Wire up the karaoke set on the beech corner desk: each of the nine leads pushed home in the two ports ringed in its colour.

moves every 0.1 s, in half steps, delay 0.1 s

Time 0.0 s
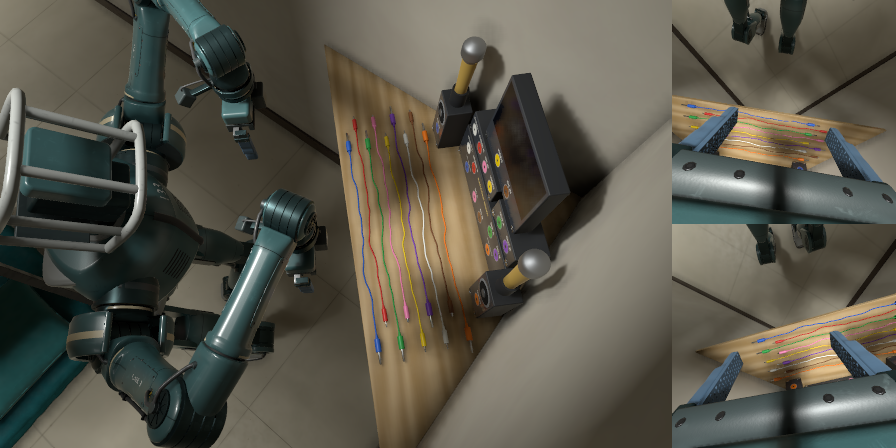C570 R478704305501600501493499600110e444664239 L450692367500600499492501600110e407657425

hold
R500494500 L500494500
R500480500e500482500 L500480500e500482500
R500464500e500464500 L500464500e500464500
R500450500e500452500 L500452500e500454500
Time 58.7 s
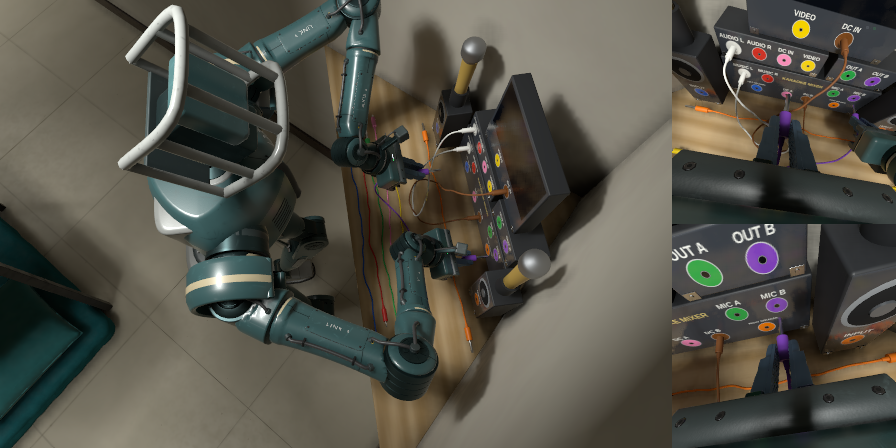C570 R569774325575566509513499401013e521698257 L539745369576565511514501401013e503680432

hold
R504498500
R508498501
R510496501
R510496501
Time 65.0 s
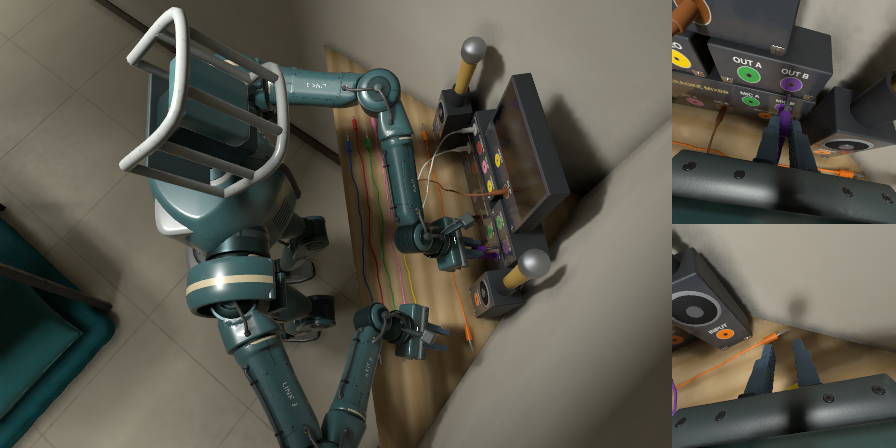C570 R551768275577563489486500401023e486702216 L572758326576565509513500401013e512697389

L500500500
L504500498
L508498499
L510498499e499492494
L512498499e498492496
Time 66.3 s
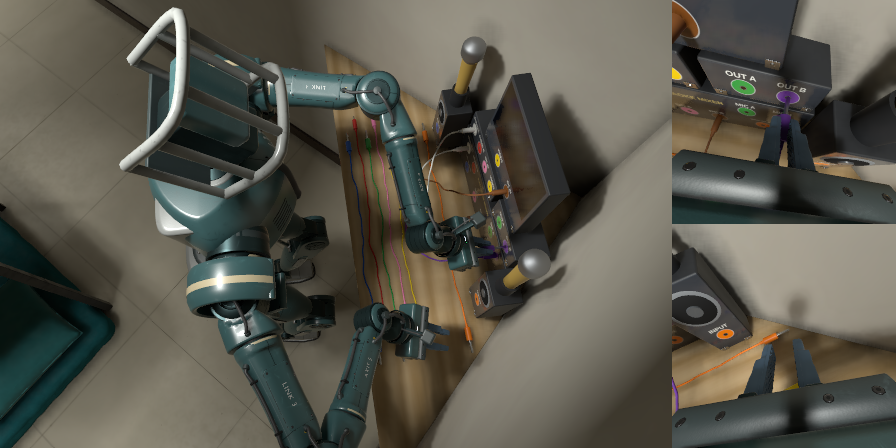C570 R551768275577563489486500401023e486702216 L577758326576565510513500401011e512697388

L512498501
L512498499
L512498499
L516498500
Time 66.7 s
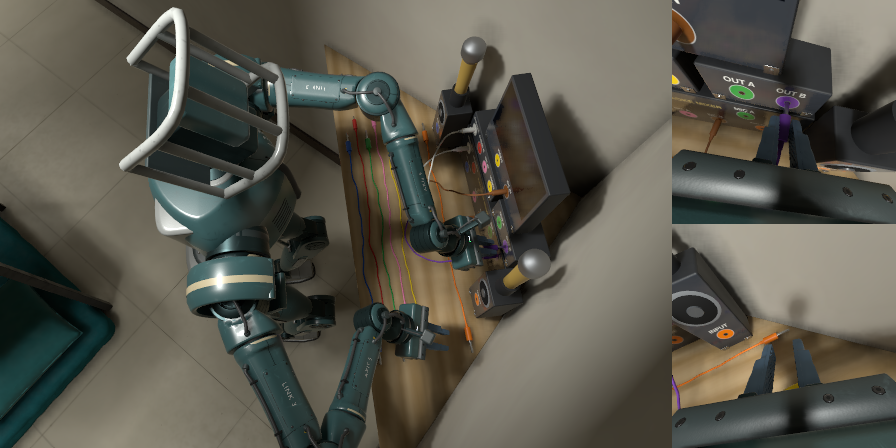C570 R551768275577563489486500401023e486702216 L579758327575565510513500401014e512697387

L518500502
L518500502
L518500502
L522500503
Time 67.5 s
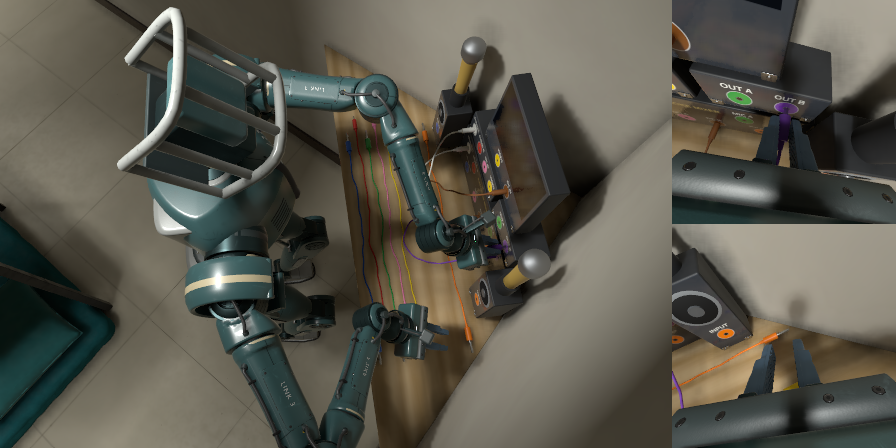C570 R550768275577563489486500401023e486702216 L581758327574566510513500401014e512698386

L498502498500500498500
R502502500
hold
hold
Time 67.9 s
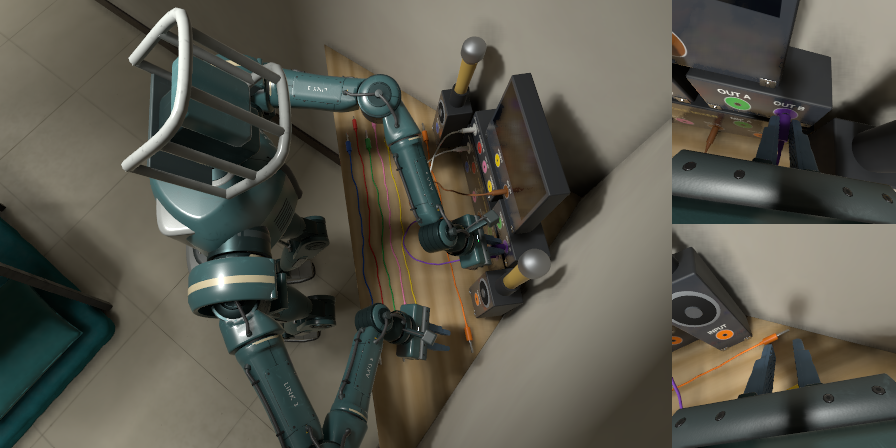C570 R551769275577563489486500401023e486702216 L583758327575565510513500401014e512698387

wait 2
L496500498500502498500
L500500500
L504500500
L510500501
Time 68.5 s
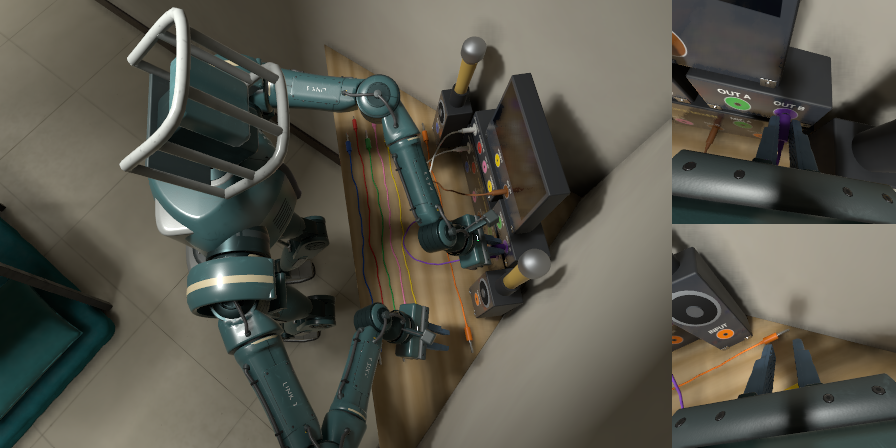C570 R551769275577563489486500401023e486702216 L583758327575565510513500401014e512699387

L514498504
L518498504
L523498507
L525498507
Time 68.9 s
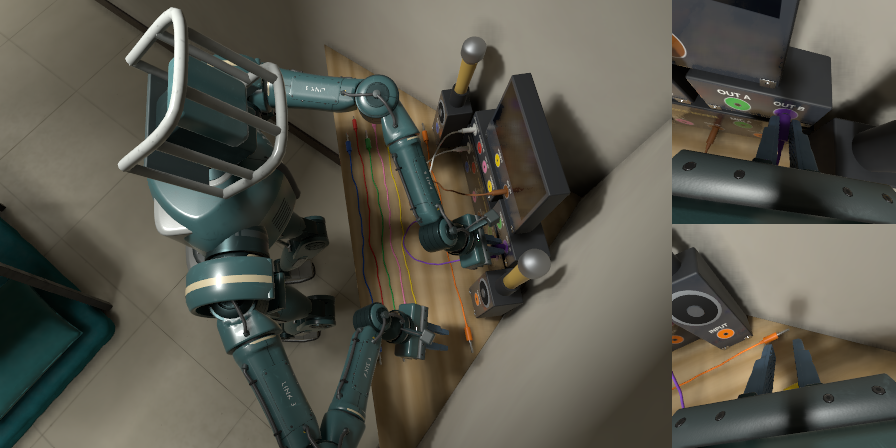C570 R550768275577563489486500401023e486702216 L583758327575566509513500401014e512699387

L527498507
L531498510
hold
hold
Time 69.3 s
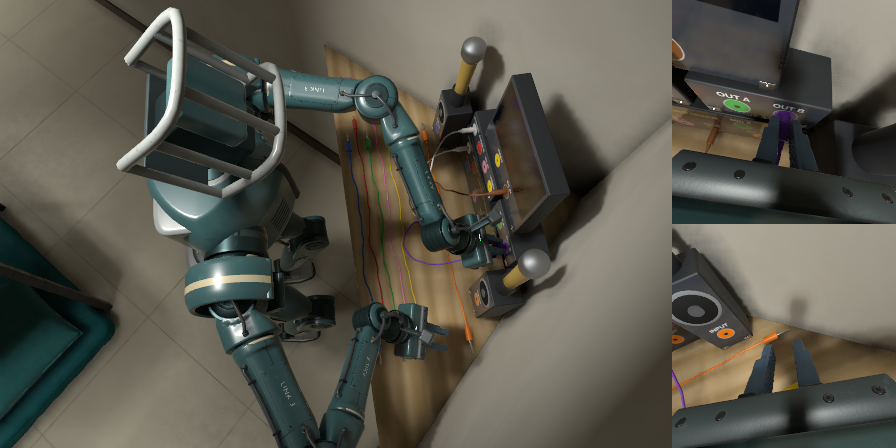C570 R550768275577563489486500401023e486702216 L584758327574567509513500401014e512699386

L512498503
L494500497501500494510
L490500497
hold
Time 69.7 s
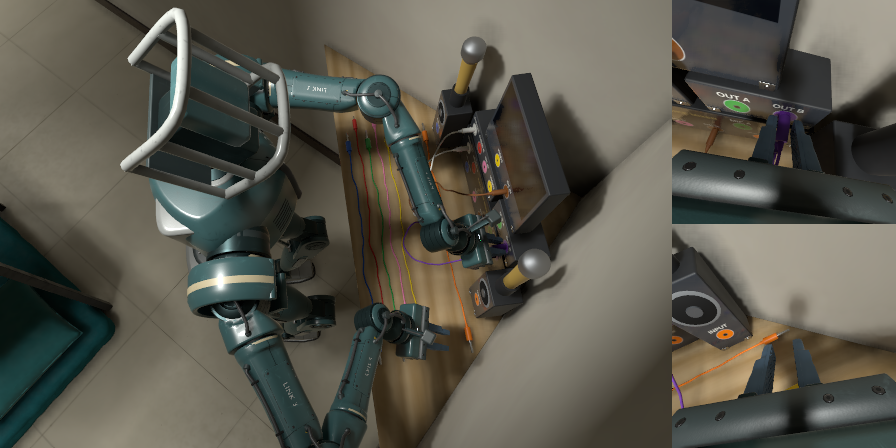C570 R551769275577563489486500401023e486702216 L583758327575565510513500401023e512699387

hold
R500500500 L500500500
L490494499
L478488497500498500500
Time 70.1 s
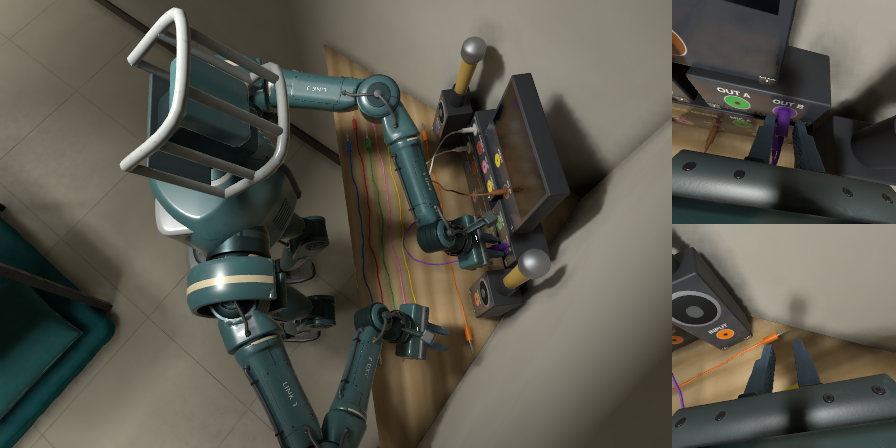C570 R551769275577563489486500401023e486702216 L582758327576565510513500401024e512699387

L458480497500494500500
L440476499500490500500e498470502
L421474503500484500500
L408474509502476500500
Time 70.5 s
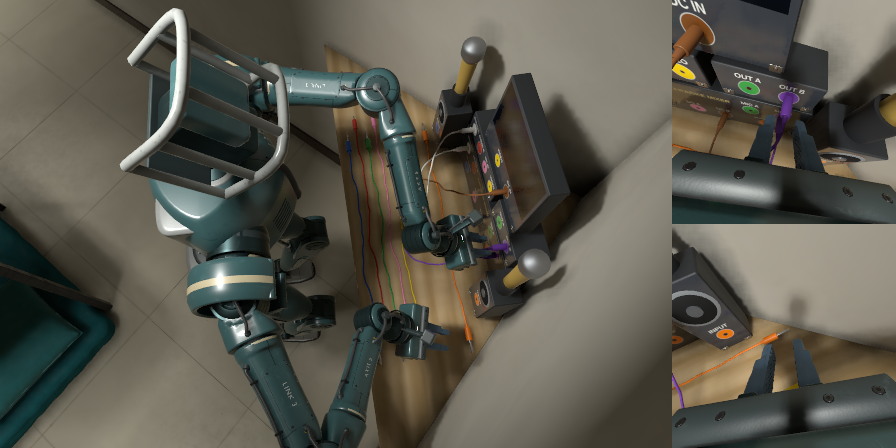C570 R551769275577563489486500401023e486702216 L573753326575565513518500402024e512695388

L405478517502468500500
L410484526502464500500
R500500502500502500500 L422492543502462500500
R498500504500506500500 L435498559502460500500
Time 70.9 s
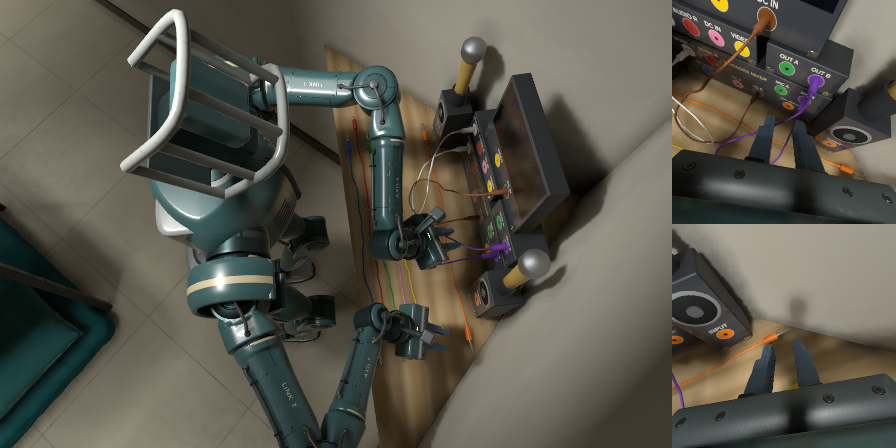C570 R551768275577563489486500401023e485703216 L554749330570564530539500408024e511691386

R495500507500512500500 L448506578500460500500e502488518
R493502509500520500500 L459512592502462500500e499466524
R488502513500528500500 L468516601502462500500e495450526
R488502517500534500500 L470516603502460500500e493454527
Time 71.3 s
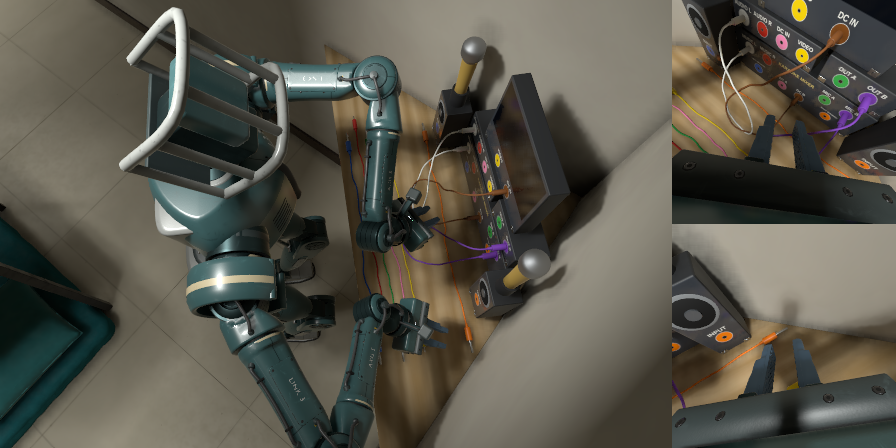C570 R550769276575563481476500403023e490703219 L543751347560564548562500421024e511688389

R486500518500536502500 L470516603502460500500e492458529
R485500520500538502500 L468516603502460500500e495474540
R484500520500538500500 L468514601500460500500e500494552
R484502520498538500500 L468514601500462500500e496490552
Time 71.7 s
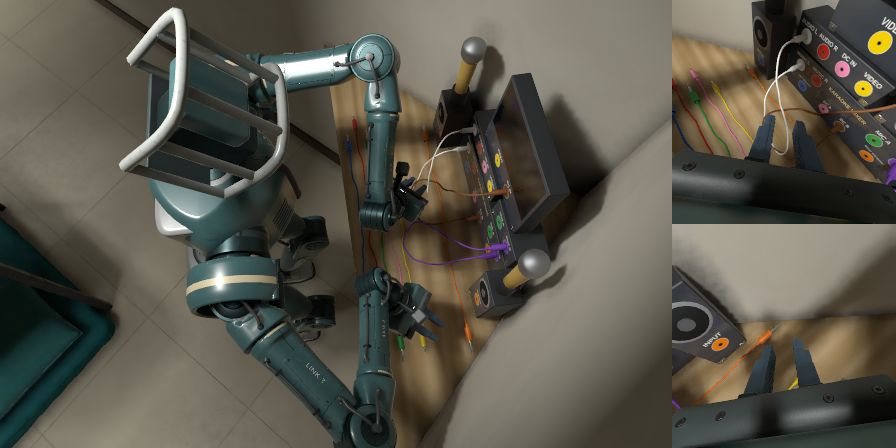C570 R546769280567564463451500413023e503705230 L537754368545563563581500442024e510680396

R484504518498538500500 L468514601502462500500e493482545
R484508514500538500500 L466514597502462500500e492488549
R487514511500536500500e531516548 L467516595502462500500e493498558
R489520509500536500500e529508548 L467518593500462500500
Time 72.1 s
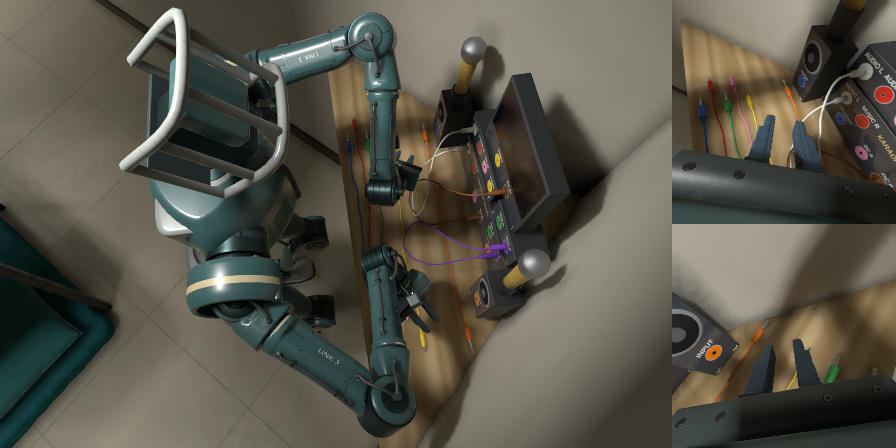C570 R543770284555564446429500429023e512710241 L530757388527563573594500466024e509678407

R493524505500538500500e527502547 L470528585500464500500
R494526503500538500500e521504541 L471544573502466500500
R494528501500538500500e518506538 L477564556502468500500
R492530501500536500500e516504538 L481576542500470500500e507570525
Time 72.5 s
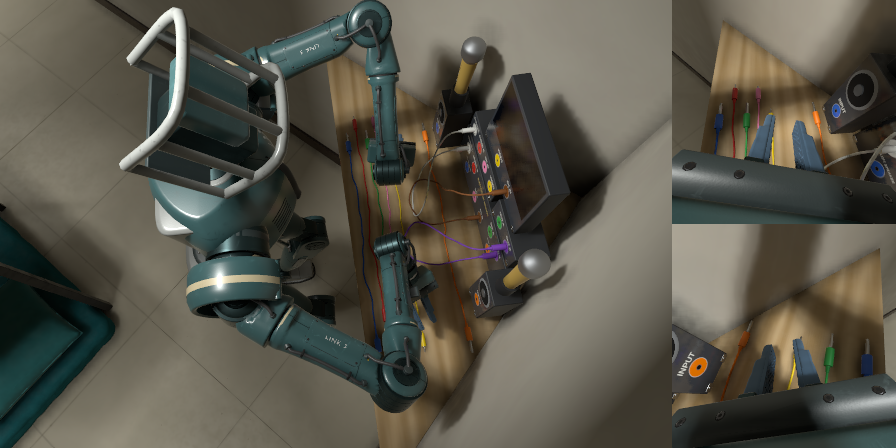C570 R541775285538564433413500451023e518712251 L524764405507562578600500491024e508681418

R492532501500536500500e516500538 L485582528500476500500
R492530503500536500500e514500536 L488578519500480500500
R494526503502532500500e511500529 L493562511500486500500
R496520504502528500500e509496525 L495542507500490500500
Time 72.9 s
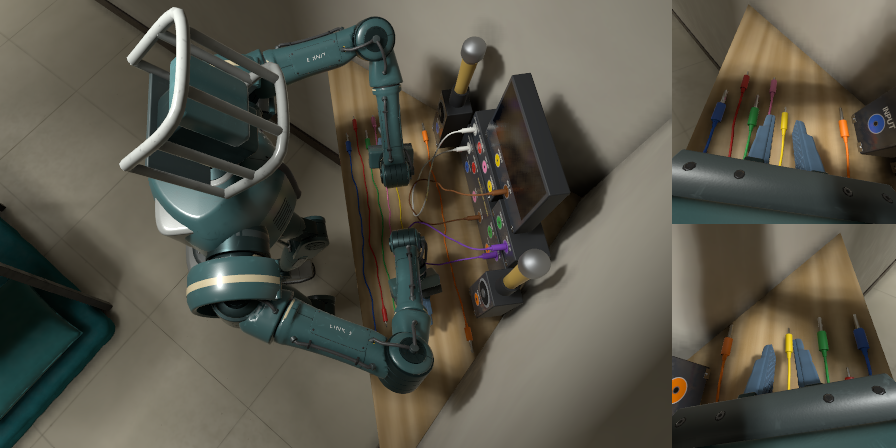C570 R540782285519564426403500475023e521712259 L521781411494562578600500508024e509694421

R496514504500520500500e508494521 L496524504
R498510502500512500500e505494513
hold
R500502500500502500500
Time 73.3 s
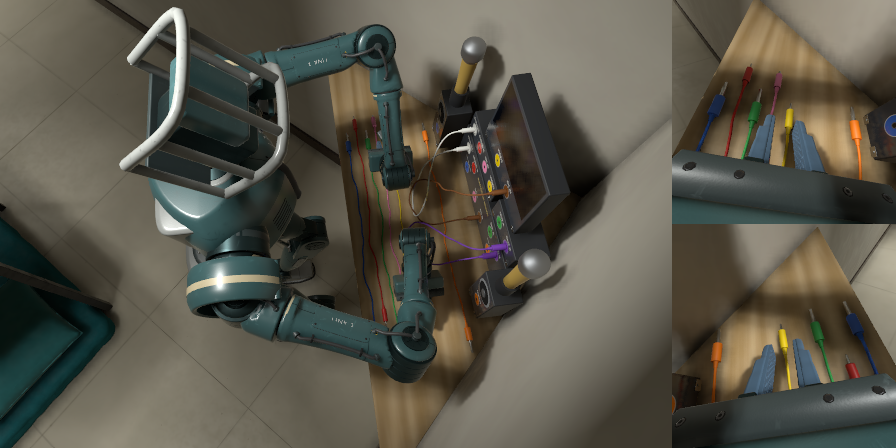C570 R539784286510565424401500488023e523712264 L520785412491562578599500511024e510699421

hold
hold
R501504492 L503504506500498500500
R504510484 L504510515498498500500
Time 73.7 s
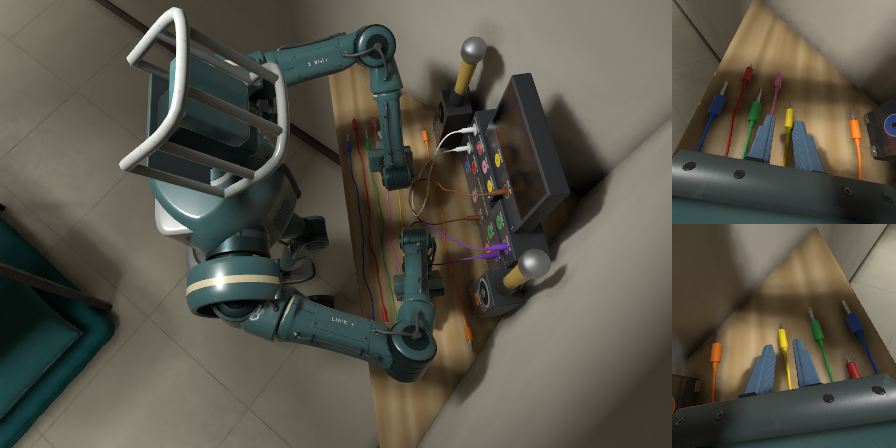C570 R539785286509564424401500488023e523712264 L520785412492562578599500511024e510699421

R505518474500500502500 L507520525496496500500
R506524470 L509524529496496500500
R505526472 L509526527
R504524480 L506524519498498500500e494522515
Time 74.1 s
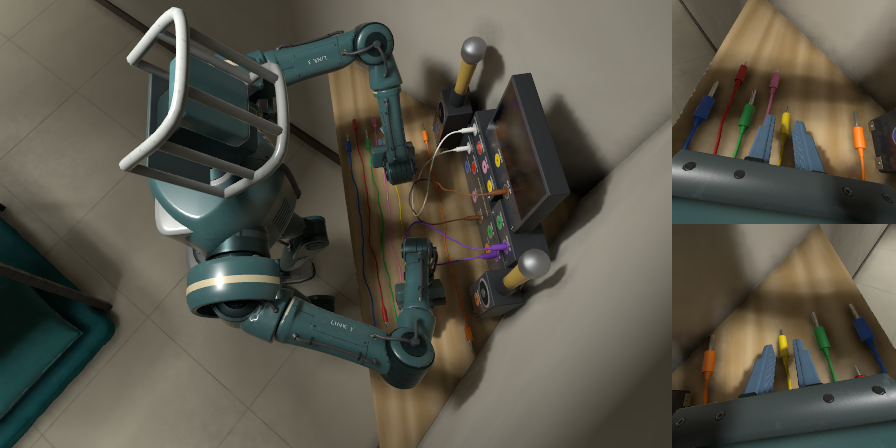C570 R540789280509564424401499488023e522713261 L522789417490564576599500513024e509700424

R503522488 L503522512e492530519
R501518494 L501518506e495524511
R500512498 L500514502e498514504
R500510500 L500510500
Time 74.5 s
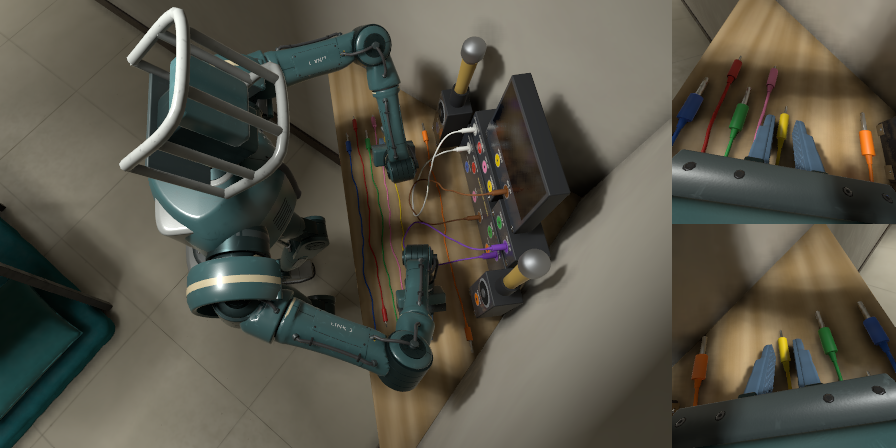C570 R541793278509564424401499488023e521715260 L522793419489564576599500514024e507705427

L500504500
R500502500
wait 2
R500502500502500500477 L500502500500500500477
hold
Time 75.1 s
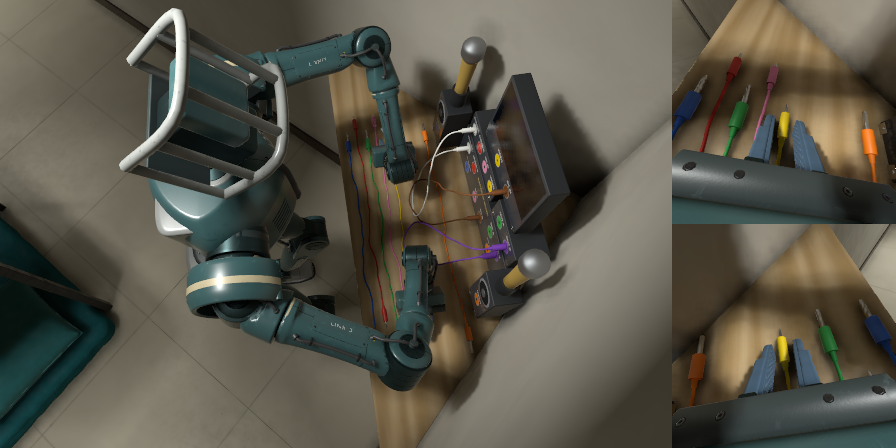C570 R541793278509564424401500488023e521715260 L522794419489564576599500514024e507706427

hold
hold
hold
hold
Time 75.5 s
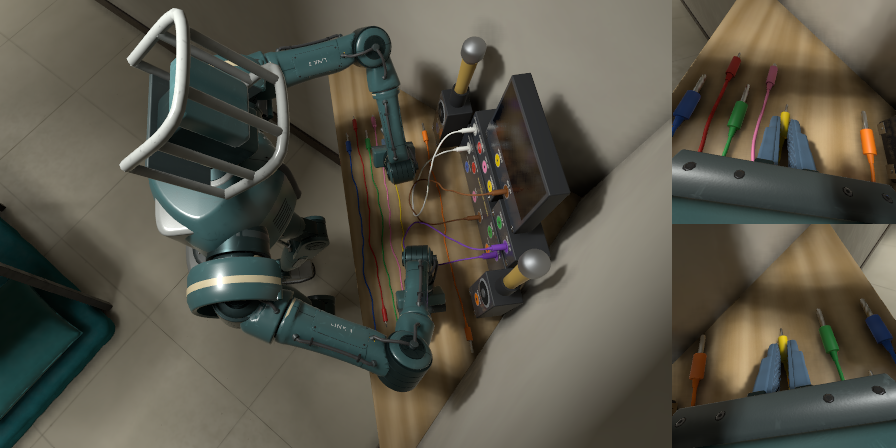C570 R541793278509565424401500488010e521715260 L523794419490564576599500514011e507706427

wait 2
R498494500500496502500 L500490502500504500500
R500486500500490502500 L500476500500508500500
R502472500500482500500 L502452498500514500500
R502464504500476500500 L504434496500520500500
R503456510500468500500 L509420495500528500500
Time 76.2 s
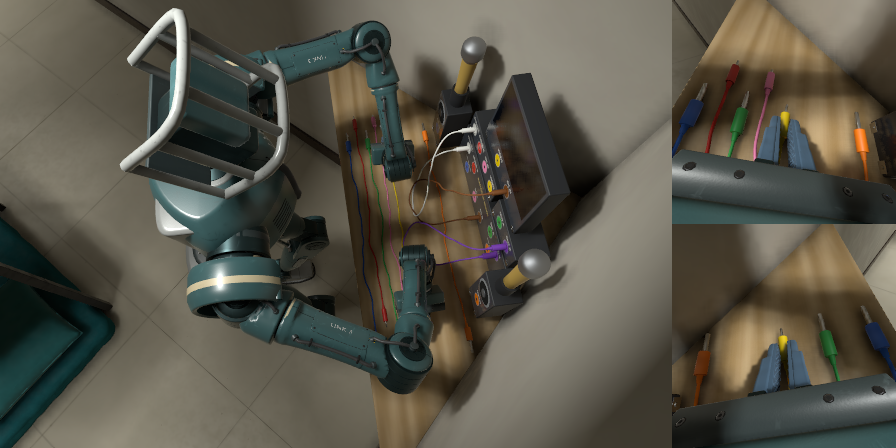C570 R541791278514565425402499481010e521713259 L523789419494564576600500508011e507702428

R506454515500464500500e501460492 L511412493500534500500
R508454521500462500500e502456496 L511408489500536500500
R507458527500462500500 L512410487502538500500
R506462531500462500500 L514418482502538500500
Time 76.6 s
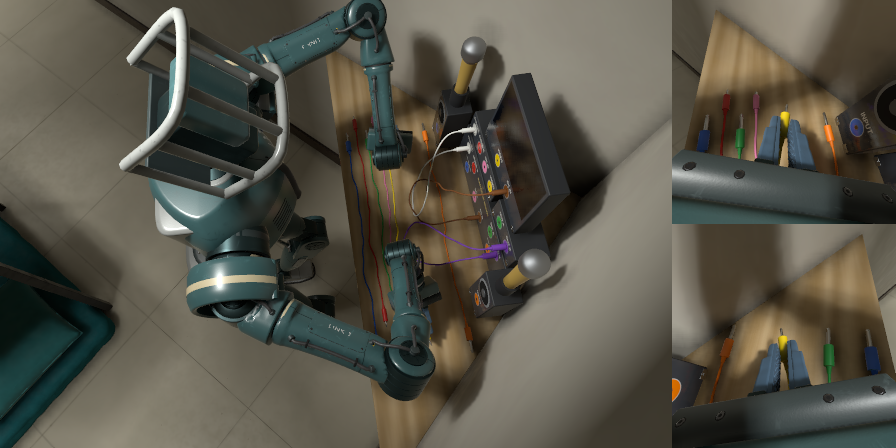C570 R542781281532565431409500458010e521705257 L525771418511565575599500486011e504688432

R508462533500462500500 L517424474500538500500e480436502
R508462533500462500500 L519440460500538500500
R506462533500462500500 L521456444500540500500
R506464533500462500500 L524472430500538502500
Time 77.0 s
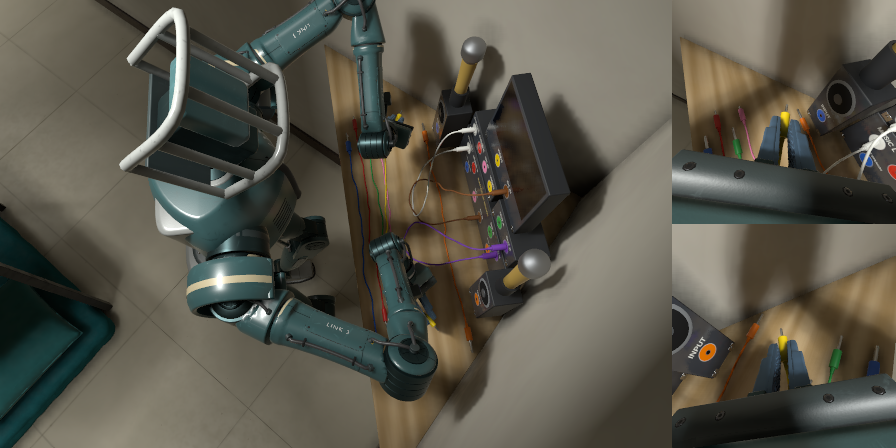C570 R543773288550565442425499434010e521698257 L528756412532564570591500459011e500675433

R506464533500462500500 L528480421500538500500
R506464533500462502500 L528486413500538500500
R504462533502460502500 L527488411500540500500
R504462535502460500500 L526488413500540500500
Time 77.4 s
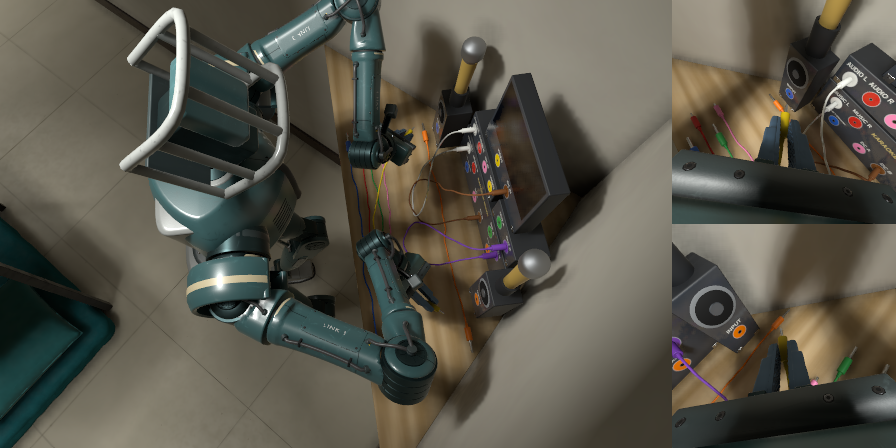C570 R544765295564565458446499416010e520691255 L533751396549564558576500435011e502672425

R504462535500462500500 L526488413500540500500e509488457
R504464537500462500500 L528490415500538500500e507488459
R504464537502460500500e478486465 L532494417498536500500e506494466
R504464535502460500500e475492459 L538500432498534500500e505500478
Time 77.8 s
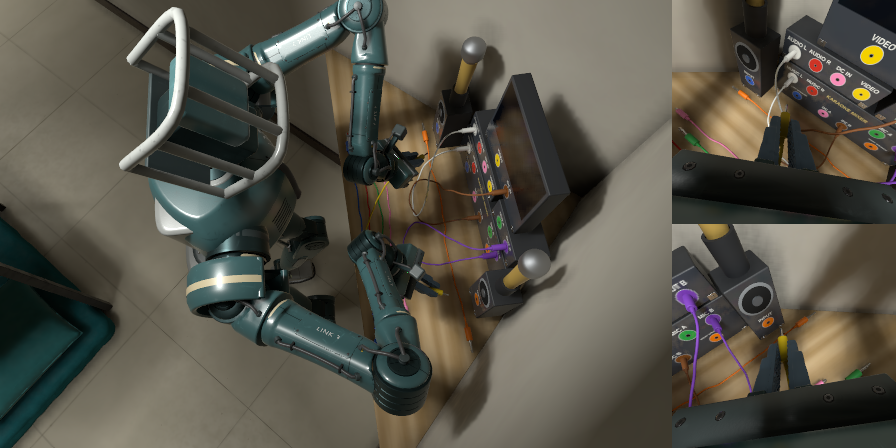C570 R545757302573565478471499404010e517684251 L539748377564564543555501416011e505670415

R504462533500462500500e474484463 L549506447498532500500
R504464533500464500500 L560516467500528500500
R502468530500468500500 L569526482500526500500
R501476522500476500500 L575530493500524500500
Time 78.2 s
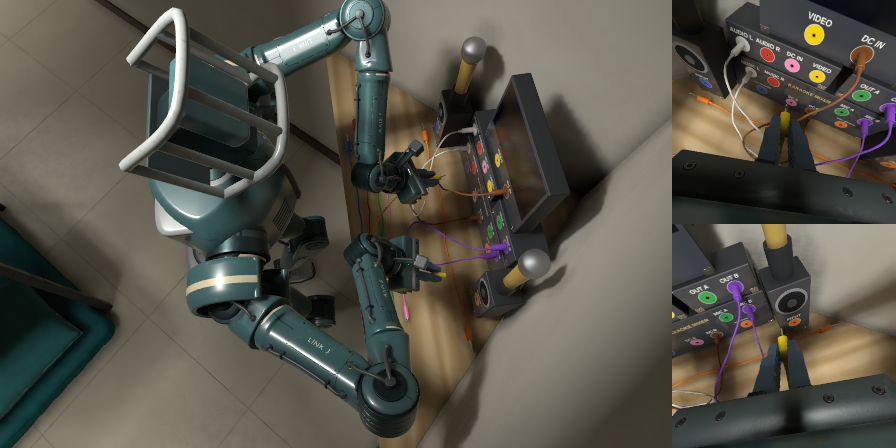C570 R546750309576565498499499400010e511681244 L549749366572564527535500406011e506671413

R502484516502482500500 L575532497498522502500
R501492510 L568528500498518500500
R500496504500496500500 L559524499500516500500
L542518499500512500500
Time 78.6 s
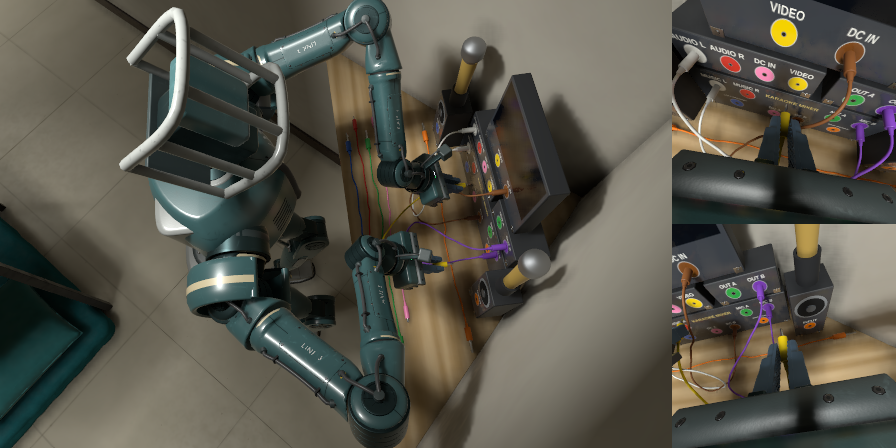C570 R546746313576565509512500401010e508679240 L564755365575565515520500402011e507676415

L528510499498508500500
L514504502
hold
hold
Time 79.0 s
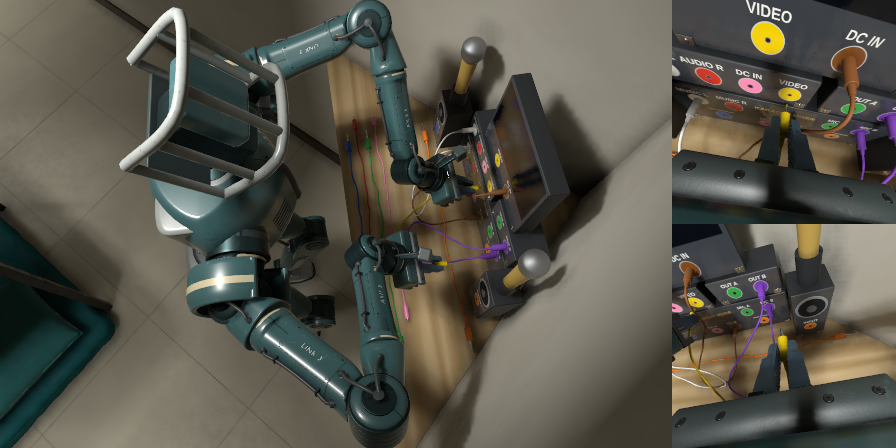C570 R546746313576565509513499401010e508679240 L571758365576565510513500401011e508679416

hold
L502500500
L506498499
L508498499
L508498499
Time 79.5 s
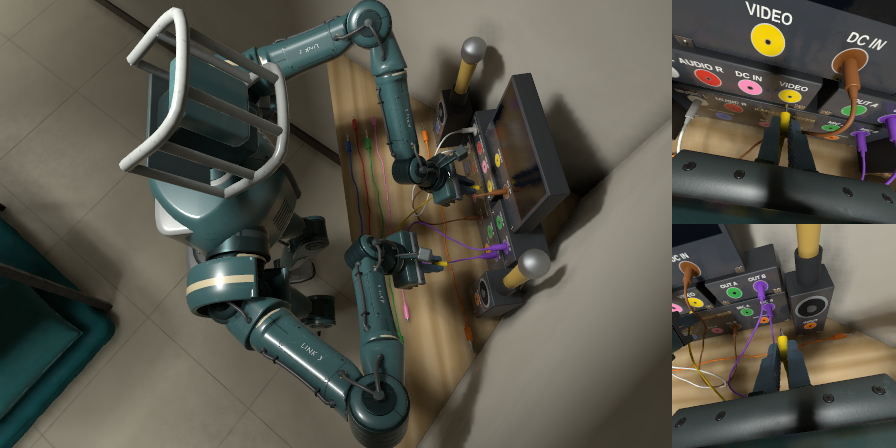C570 R546746313576565509513499401010e508679240 L572758365576565510513500401011e508679416

L510498499
L510498499
L510498499e502510504
L510500499e503520510
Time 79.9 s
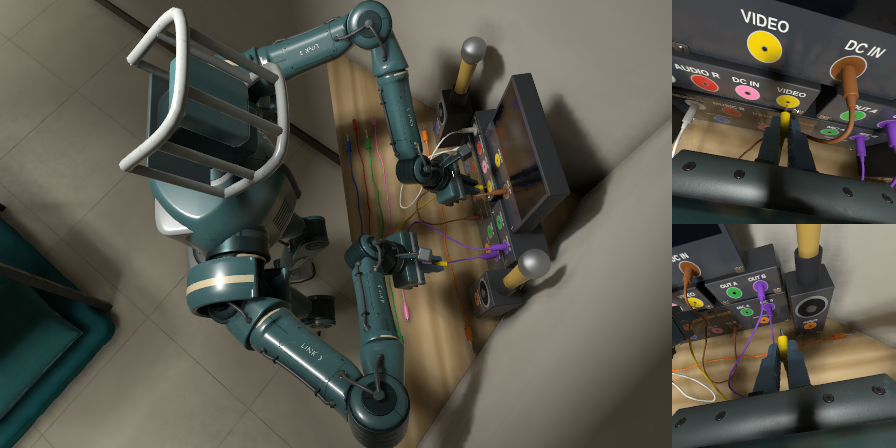C570 R546746313576565509513499401010e508679240 L574757365576565510513500401011e508679416

L512500501e503518506
L512500503
L514500502
L514500502
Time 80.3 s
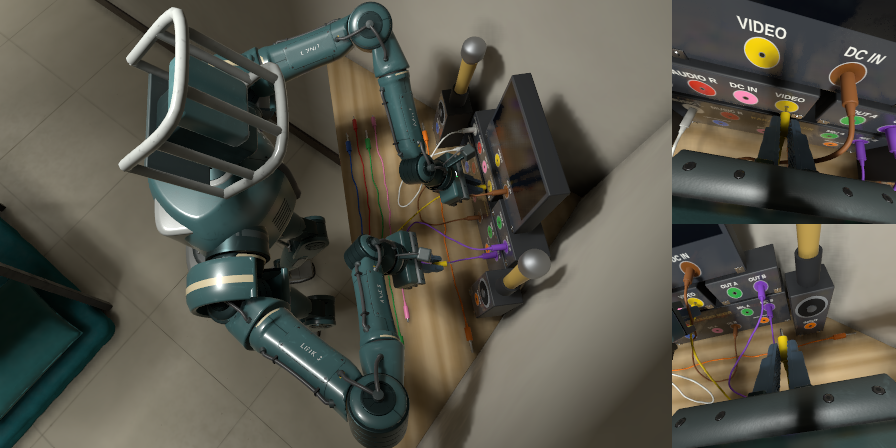C570 R546746313576565509513499401010e508679240 L575757365576565510513500401011e508682417

L516500502
L516500502
L520500502
L522500505
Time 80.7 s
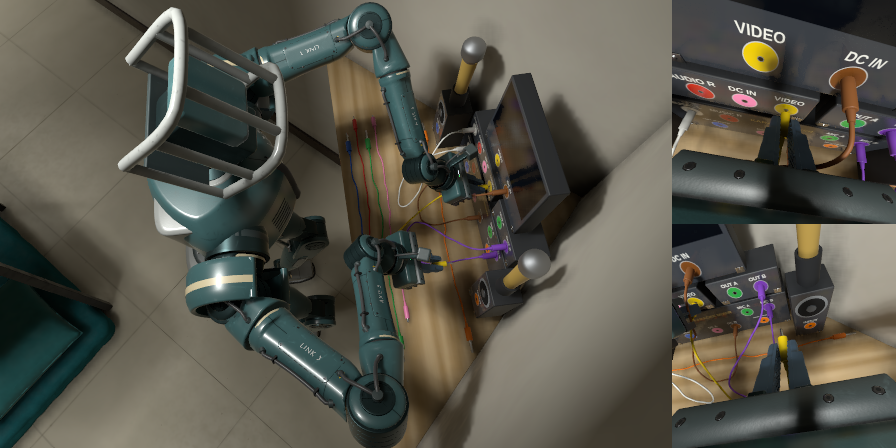C570 R546745313576565509513499401010e508679240 L576757365575565510513500401011e508682417

L526500505
L529500508
hold
hold
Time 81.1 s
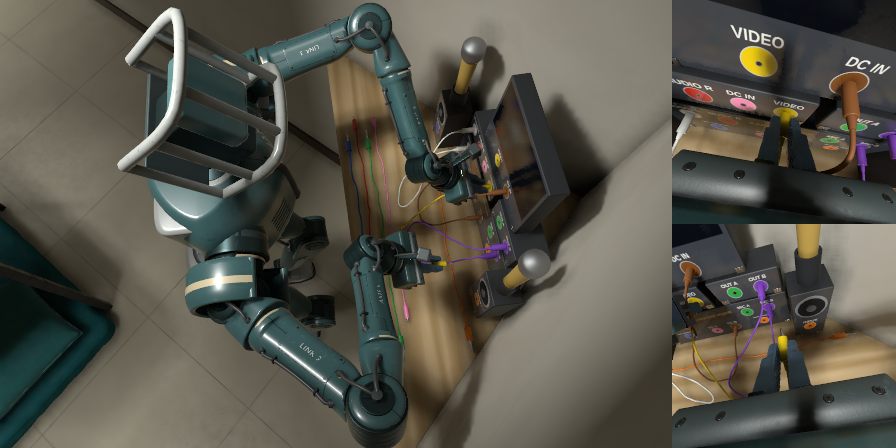C570 R546745313576565509513499401010e508679240 L578757365575566510513500401011e508683417

L512500503
L502500500500500496513
L500500500
hold
hold
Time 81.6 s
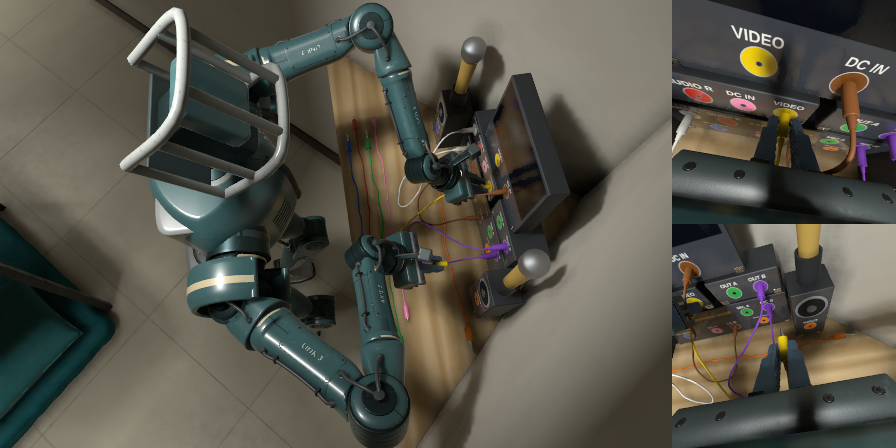C570 R546746313576565509513499401010e508679240 L578757365575565510513500401021e508683417

L498498500
L488494499
L476488497
R500500500 L454480497500498500500
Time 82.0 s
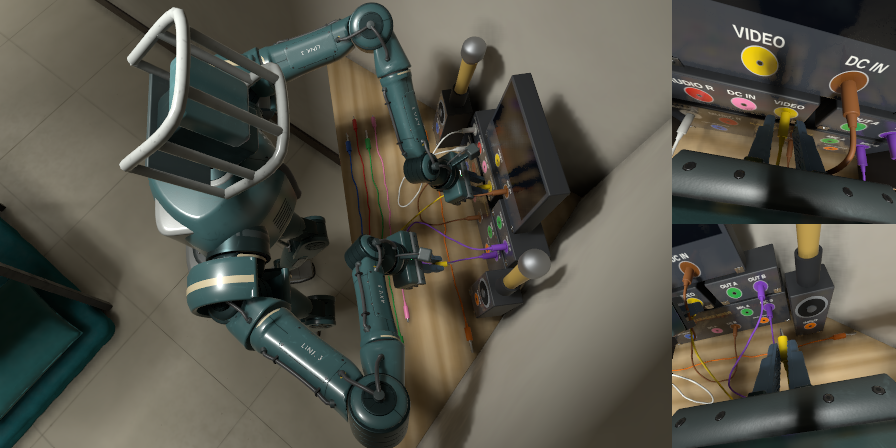C570 R546746313576565509513499401010e508679240 L577757365576565510513500401024e508682418

L434476496
R503500510 L415472500500496500500
R503498525 L405472505500494500500e485466508
R503496547 L405478519500492500500
